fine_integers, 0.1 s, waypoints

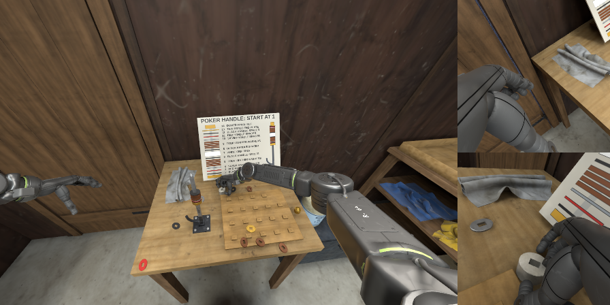R 598 -78 11, -22 38 -90, 84 54 2, 25, tips 13 13 91, 13 65 91, 5 37 63, -8 33 55, -18 33 50. L 521 371 202, -9 -33 -94, -97 26 0, 81, tips 13 10 103, 18 -89 104, 3 -90 105, -11 -90 102, -24 -88 86. Base. Camera 138 -16 622, 76 -16 -62, -21 -98 0
59820,-7807,1093,-13088,-24012,-3312,2504,1307,1334,9060,1344,6492,9116,544,3705,6262,-801,3338,5526,-1755,3276,4993,52124,37051,20155,17379,-22600,3014,8060,1263,1034,10330,1772,-8905,10425,337,-8955,10525,-1053,-9011,10210,-2366,-8788,8574,0,0,0

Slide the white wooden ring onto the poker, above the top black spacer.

59820,-7805,1092,-13071,-24021,-3318,1870,1407,1734,9060,1365,5888,9121,546,3644,6130,-805,3344,5528,-1738,3273,5004,52149,37006,20118,17381,-22599,3008,8060,1263,1034,10330,1775,-8905,10425,337,-8955,10525,-1056,-9011,10210,-2368,-8788,8574,11,19,-3
